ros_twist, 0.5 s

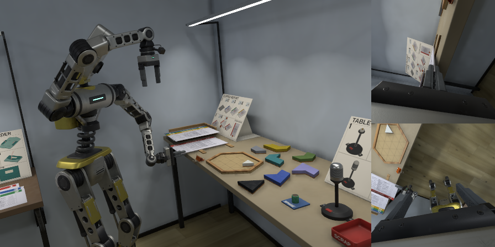R 401 38 491, 0 0 -100, 0 -100 0, 110. L 307 458 9, 69 73 0, 0 0 -100, 3. Base. Camera 1145 -1191 599, -43 88 -22, 90 41 -11

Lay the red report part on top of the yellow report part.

right_twist: {linear: {x: 0.000, y: 0.000, z: 0.000}, angular: {x: 0.00, y: 0.00, z: 0.00}}
right_gripper: {position: 0.110}
left_twist: {linear: {x: 0.045, y: -0.047, z: 0.019}, angular: {x: 0.00, y: 0.00, z: 0.00}}
left_gripper: {position: 0.000}
cmd_vel: {linear: {x: 0.000, y: 0.000}, angular: {z: 0.000}}
